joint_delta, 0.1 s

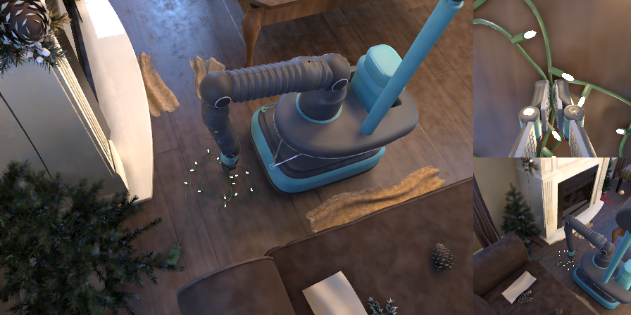R joints -2 72 122 -152 16 63, 411 -16 20, 0 -13 -99, -100 -3 1, 6. Torso joints 84. Camera 694 669 1532, -20 -42 -89, -94 34 5

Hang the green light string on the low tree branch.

R495467517588482416495
